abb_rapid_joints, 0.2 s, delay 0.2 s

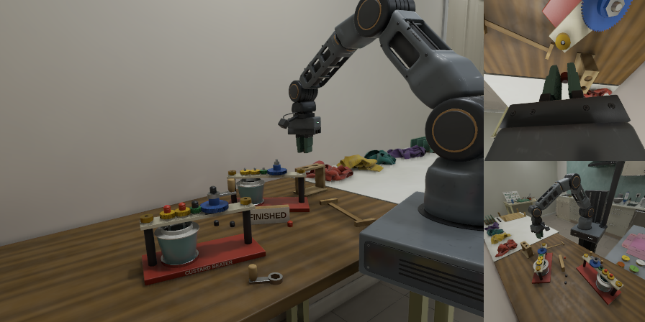R joints 19 33 90 0 58 -116, 536 -163 195, 0 -1 -100, 99 13 0, 14. Torso joints 576. Base. Camera -54 691 365, 71 -68 -19, -70 -71 -6
MoveAbsJ [18.7,32.8,89.7,-0.4,57.6,-115.7], vmax, fine, tool0;
g_MoveTo 13.9;
Set_torso [575.5];
Set_base [0.0,0.0,0.0];

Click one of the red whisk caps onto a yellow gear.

MoveAbsJ [9.6,40.1,74.2,-0.1,66.0,-122.5], vmax, fine, tool0;
g_MoveTo 7.1;
Set_base [-0.2,0.0,0.0];
